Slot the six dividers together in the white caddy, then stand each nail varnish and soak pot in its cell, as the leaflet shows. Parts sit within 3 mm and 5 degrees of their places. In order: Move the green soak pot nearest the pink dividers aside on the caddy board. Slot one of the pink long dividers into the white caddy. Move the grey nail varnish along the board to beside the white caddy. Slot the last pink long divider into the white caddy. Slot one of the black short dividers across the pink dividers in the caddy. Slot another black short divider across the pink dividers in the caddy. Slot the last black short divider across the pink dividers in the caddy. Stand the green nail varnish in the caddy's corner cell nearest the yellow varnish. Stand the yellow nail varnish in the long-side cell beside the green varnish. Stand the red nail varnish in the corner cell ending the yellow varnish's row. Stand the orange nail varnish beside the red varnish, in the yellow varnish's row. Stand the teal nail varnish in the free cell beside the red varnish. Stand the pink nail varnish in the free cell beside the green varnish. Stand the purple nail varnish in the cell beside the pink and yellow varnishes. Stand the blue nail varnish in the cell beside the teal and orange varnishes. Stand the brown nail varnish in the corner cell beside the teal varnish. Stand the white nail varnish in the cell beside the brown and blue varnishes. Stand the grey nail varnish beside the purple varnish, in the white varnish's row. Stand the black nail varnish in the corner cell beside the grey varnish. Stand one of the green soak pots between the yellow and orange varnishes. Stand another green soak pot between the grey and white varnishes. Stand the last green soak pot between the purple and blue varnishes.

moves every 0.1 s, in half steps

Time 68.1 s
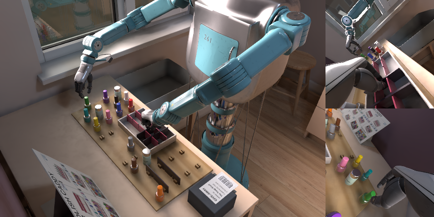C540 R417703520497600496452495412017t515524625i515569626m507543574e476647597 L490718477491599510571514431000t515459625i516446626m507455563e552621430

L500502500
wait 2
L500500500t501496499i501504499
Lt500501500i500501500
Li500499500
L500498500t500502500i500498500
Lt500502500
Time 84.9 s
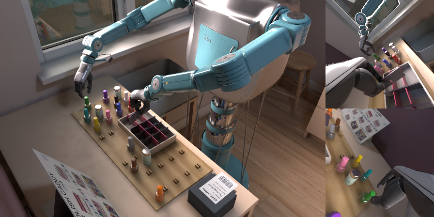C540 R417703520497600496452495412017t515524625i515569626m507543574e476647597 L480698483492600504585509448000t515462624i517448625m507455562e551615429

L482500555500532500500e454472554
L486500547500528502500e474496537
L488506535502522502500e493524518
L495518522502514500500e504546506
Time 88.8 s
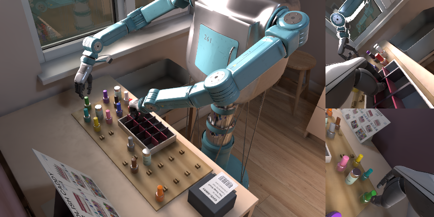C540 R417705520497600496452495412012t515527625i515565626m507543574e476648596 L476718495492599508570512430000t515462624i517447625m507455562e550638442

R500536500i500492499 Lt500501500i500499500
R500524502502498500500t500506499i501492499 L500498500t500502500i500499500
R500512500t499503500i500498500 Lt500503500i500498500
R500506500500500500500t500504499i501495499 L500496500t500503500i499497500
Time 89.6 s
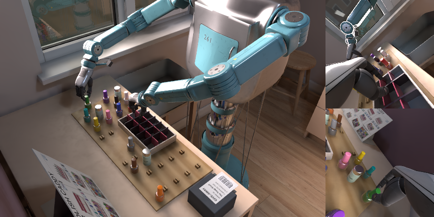C540 R417708520498600496453496412005t515531624i516559626m507543571e476649595 L476710494491599508570512430014t515474624i515433626m507456567e548629439

R525420483500496500500m500500497 L514446451500486498500m500500503e516442451
R553398470500490500500t501509498i501491497m500500497 L523472423500476498500m500500502e543482438
R582410452500484500500 L529492399500466496500e569514429
R605440439500480498500m500500497 L533498384500462498500m500500502e579520430
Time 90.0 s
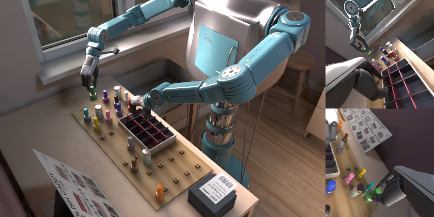C540 R430689512497600496460495408005t515531625i516559626m507543568e475644599 L481702476492599506583510445017t516476624i515431626m507457571e556623426

R617472433500478498500 L532500376500460498500m500500502
R617492431500478500500 L532500376500460498500m500500502
R615500433500480500500m500500497 L533502378500460496500m500500502
R607502437500480498500 L533502378500462496500
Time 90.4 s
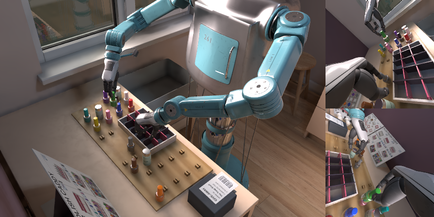C540 R454687498498600496475495403005t515531625i516559626m507544565e476649594 L488702450492600504595509472017t515476624i515431626m507457573e573626415

R582516452500484498500 L533500378498462498500
R553532470500490500500t502510498m500501499 L533500378498460498500e557496473
R527542487 L533502378500460496500
R508544496 L530500377500460496500
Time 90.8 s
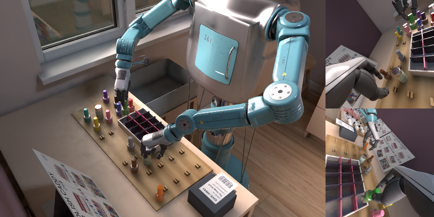C540 R464694492498600496481496402006t516531625i516559626m507544563e478655589 L495702424493600501600507500017t515476624i515431626m507457574e585625409

R500530500 L531500379498462498500
L531500384498464498500
L524500405500470498500
L517502433500478498500
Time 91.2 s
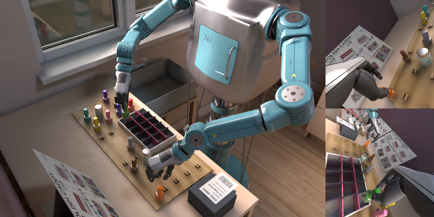C540 R464696492498600496481496402006t516531625i516559626m507545563e479656589 L500702402495600500597505524017t515476624i515431626m507457574e592625406

L508504466498488498500
L503506486
R500500500
hold
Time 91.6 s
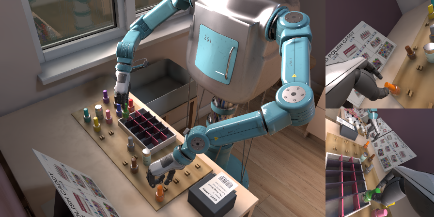C540 R464696492498600496480496402006t516531625i516559626m507545563e479656589 L501703399496600499596505527017t515476624i515431626m507457574e592625407

hold
R500518498504500500500
R500536496506500502500
R500548496506500502500
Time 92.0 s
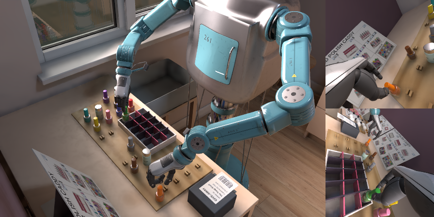C540 R464701491498600499481498402006t516531625i516559626m507545563e480657587 L501703399496600499596505527017t515476624i515431626m507457574e592625407

R500550498
R500538500
R500520500
R500508500
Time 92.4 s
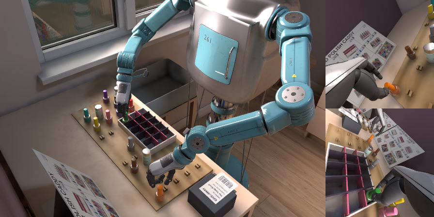C540 R464708491498600500481499402006t516531625i516559626m507545563e482659586 L501703399496600499596505527017t515476624i515431626m507457574e592625407

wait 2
Rt500505499i500496499 L500502500
R500500500t501500500i500499500
Rt500499500i500501500
R500498500t500498500i500502500
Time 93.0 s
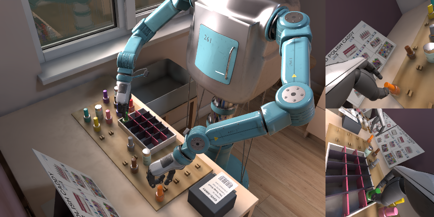C540 R464708491498600499481499402008t516530625i516561626m507545563e482659586 L501703399495600499596505527017t515476624i515431626m507457574e592625407

Rt500498500i500502500
R500496500t500497500i500503500
R498480500t500494500i500507500m500500502
R494464498t500496499m500499507
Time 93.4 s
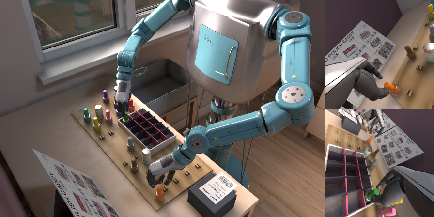C540 R464705491498600499480499402015t516525625i516566626m507544564e482659586 L501703399496600499596505527017t515476624i515431626m507457574e592625407

R472466493m500500505
R443480487498500500500t499500499m499500506
R405492478496500498500m499500505 L500500500
R381498473496500498500m500499504
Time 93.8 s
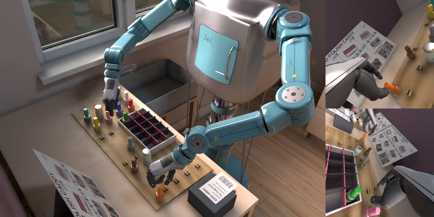C540 R449701488498600498481497402016t515525624i516569626m506544572e477655582 L501703399495600499596505527017t515476624i515431626m507457574e592625407

R387498475496500498500m500500503
R413500480496500500500
R449506488
R480512495
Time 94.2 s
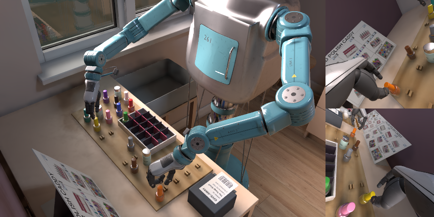C540 R434702485499600496481496402016t515525624i516569626m506544574e473651572 L501703399496600499596505527017t515476624i515431626m507457574e592625407

R496510498
hold
hold
hold
R500518502t500502500i499495499
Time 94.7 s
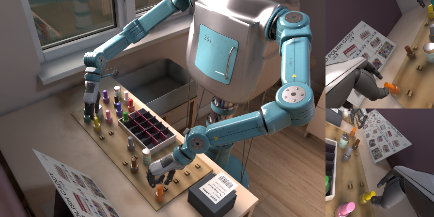C540 R433703484499600496481496402016t515525624i516569626m506544574e473652571 L501703399495600499596505527017t515476624i515431626m507457574e592625407

R500534502t500504500i500493499
R500536500i500494500
R500524498t500504500i500495500
R502512500t500503500i500496500
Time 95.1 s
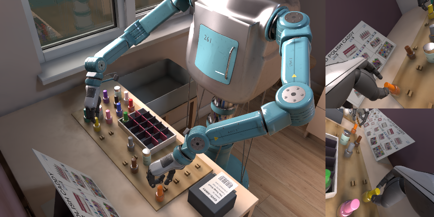C540 R433709484499600496481496402009t515529624i515562626m506544574e475653570 L501703399496600499596505527017t515476624i515431626m507457574e592625407

Rt500503500i501494500
Rt500501500i500499500
R498498500t500502500i500496499
R500482500t501507498i501493497m500500497
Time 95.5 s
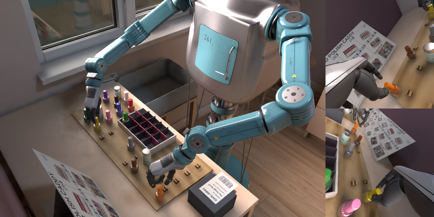C540 R433710485499600496481496402007t515529624i515560626m506544574e475653570 L501703399495600499596505527017t515476624i515431626m507457574e592625407

R506458500
R526424499t501509498i501492498m500500497
R554400498m500500497
R590410498m500500497
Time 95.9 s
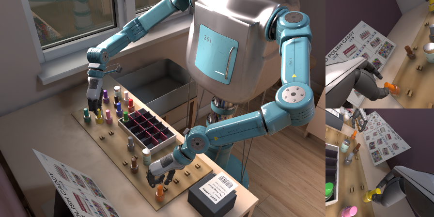C540 R439695484498600496481495402006t515531624i516559626m506544570e473651575 L501703399496600499596505527017t515476624i515431626m507457574e592625407

R616438499m500500497
R626470498
R618490497m500500497e517518511
R590516496
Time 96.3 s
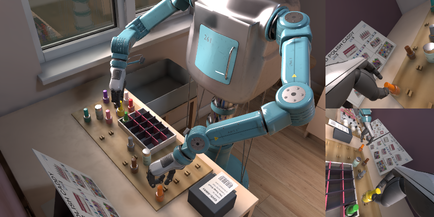C540 R464687484498600496480495402006t515531624i516559626m506544567e476653580 L501703399495600499596505527017t515476624i515431626m507457574e592625407

R556534497
R526544499m500500497
R508542500
R500528500
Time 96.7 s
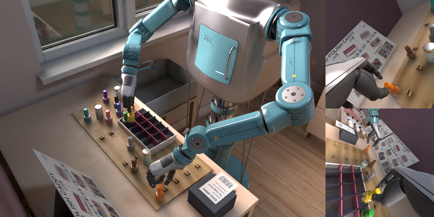C540 R471695483498600496480496402006t515531624i516559626m507544564e479657581 L501703399496600499596505527017t515476624i515431626m507457574e592625407

R500512500
hold
hold
R500518498
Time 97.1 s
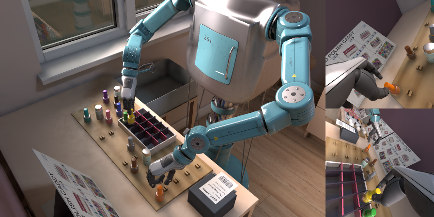C540 R471696483499600496481496402006t515531624i516559626m507544563e480658581 L501703399495600499596505527017t515476624i515431626m507457574e592625407

R500536496502498498500
R500548496
R500550498
R500538500
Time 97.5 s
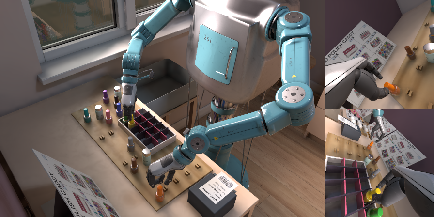C540 R471705483500600497481497402006t515531624i516559626m507544563e482660580 L501703399496600499596505527017t515476624i515431626m507457574e592625407

R500522502
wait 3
Rt500506498i501494498m500501499
R500500500t500502499i500498499m500501500
R500498500t500499500i500501500m500499500
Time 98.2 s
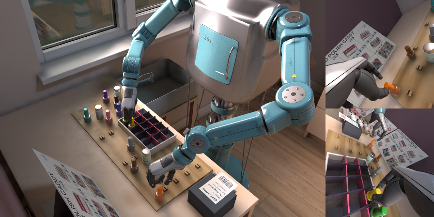C540 R471708483500600497481497402008t515530624i516560626m507545563e483661580 L501703399496600499596505527017t515476624i515431626m507457574e592625407

Rt500499500i500501500m500499501
Rt500498500i500502500
R500496498t500498500i499502500
R500482500t500495500i499507500m500500501
R500466502t500495500i499508500m500501504
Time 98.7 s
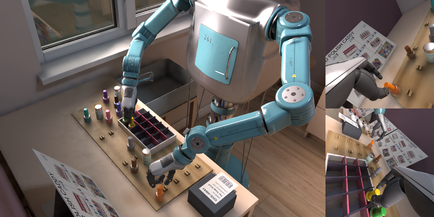C540 R471706483500600497481497402012t515527624i515563626m507544564e482660580 L501703399496600499596505527017t515476624i515431626m507457574e592625407

R499462516t500497500i500506500m500499504
R496466534t500500501m500497505
R493480568t500501500m500498505
R490492595498500500500
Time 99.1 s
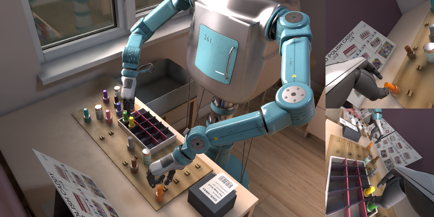C540 R470700490499600497481496402016t515524625i515569626m507542570e480657588 L501703399495600499596505527017t515476624i515431626m507457574e592625407

R489500611
R489502611m500501502
R490502589500500500500
R493504560
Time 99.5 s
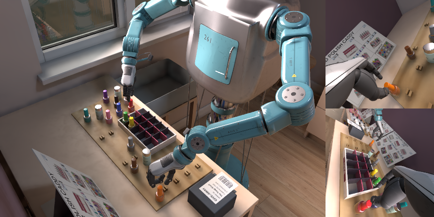C540 R468700512499600495481495402016t515525624i515569626m507543573e482646609 L501703399495600499596505527017t515476624i515431626m507457574e592625407

R497514532m499501502
R501522512
R500518502
hold
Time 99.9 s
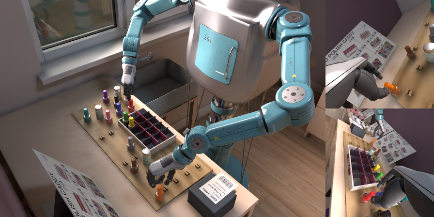C540 R468703516499600495481495402016t515525624i515569626m506543574e483644613 L501703399495600499596505527017t515476624i515431626m507457574e592625407

hold
hold
R500518500t500505500i500493500
R498536500
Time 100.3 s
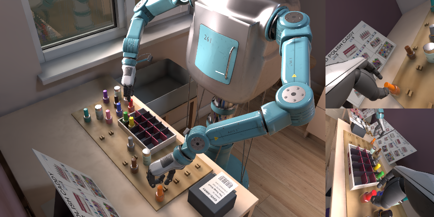C540 R468706516499600496481495402013t515527624i515566626m506543574e483644612 L501703399495600499596505527017t515476624i515431626m507457574e592625407

R500536500i500493499
R500524500t500504500i501493499
Rt500504500i501494500
R500504500t500504500i500499500
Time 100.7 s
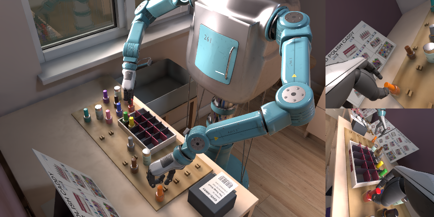C540 R468710516499600495481495402006t515531625i516560626m506544574e484647611 L501703399495600499596505527017t515476624i515431626m507457574e592625407

Rt500502499i500497499m500500499
R500498500t501506498i501493497m500500497
R500482500
R502460494t501508498i501492498m500500497
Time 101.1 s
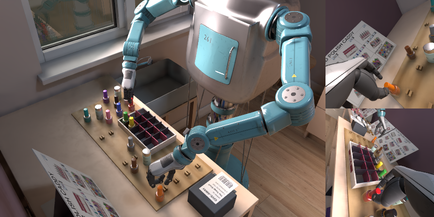C540 R468707516499600495481495402006t515531624i516559625m506544572e484646612 L501703399496600499596505527017t515476624i515431626m507457574e592625407

R509426476m500500497
R520404451m500500497
R532418420m500500497
R543446396
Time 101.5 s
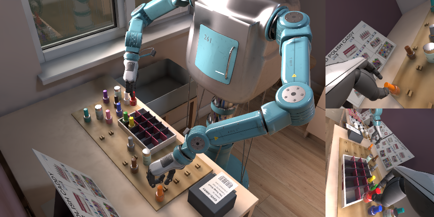C540 R473691504499600495481495402006t515531624i516559625m506544569e480648605 L501703399496600498596505527017t515476624i515431626m507457574e592625407

R549472384m500500497
R549490380
R551500380m500500497
R551500382
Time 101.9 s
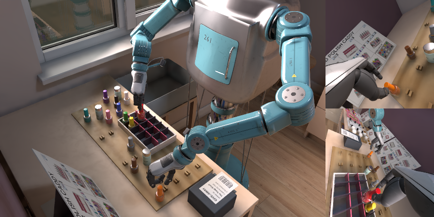C540 R483689478499600496481496402006t515531624i516559625m506544566e481659577 L501703399496600498596505527017t515476624i515431626m507457574e592625407

R549498388m500500497
R543500396
R533512422
R520522453
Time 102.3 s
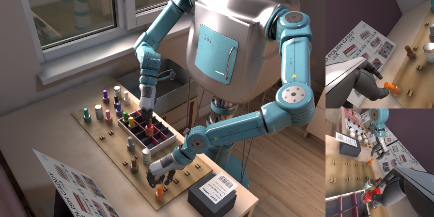C540 R491690459499600496481496402006t515531624i516559625m506544563e486662555 L501703399496600499596505527017t515476624i515431626m507457574e592625407

R509534480
R502538496
R500528502
hold
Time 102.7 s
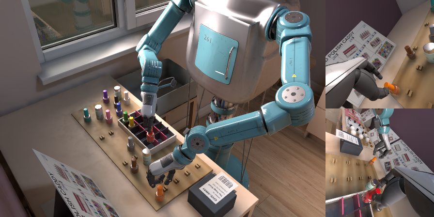C540 R492696458499600496481496402006t515531624i516559625m506544563e488664554 L501703399496600499596505527017t515476624i515431626m507457574e592625407

hold
hold
R500518498500502502500
R500536496502502502500
